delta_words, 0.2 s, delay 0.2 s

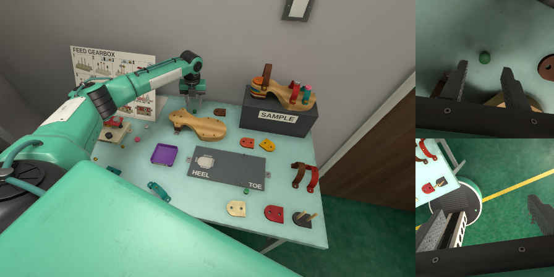R 568 139 128, 0 100 0, 89 0 -46, 110. L -66 601 675, 0 100 0, 100 0 -2, 45. Base. Head 27 52. Camera 660, 0 79 61, 100 0 0

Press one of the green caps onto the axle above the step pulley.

R right 0 L left 1 down 23 close 15 B500500500 E500500
